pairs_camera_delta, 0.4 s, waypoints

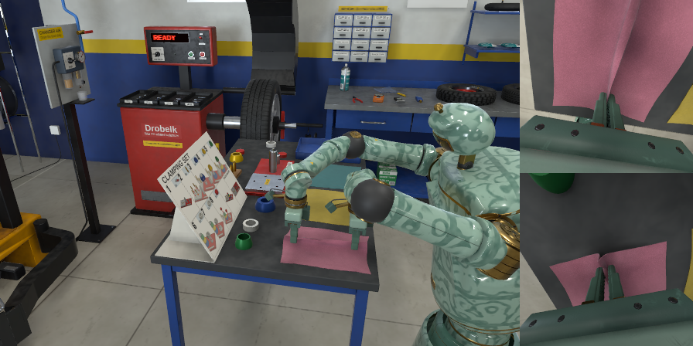R 108 204 1227, 1 91 42, 21 -41 89, 9. L 290 220 1189, 0 91 42, 22 -41 89, 2. Base. Camera 723, -1 -91 -41

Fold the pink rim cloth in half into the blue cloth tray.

R: position x=-1 y=-39 z=-19 rotation rx=+0.1 ry=+0.0 rz=+0.0 grip=-4 | L: position x=-1 y=-38 z=-18 grip=+2 | base forward=+0 left=+0 turn_left=+0.0
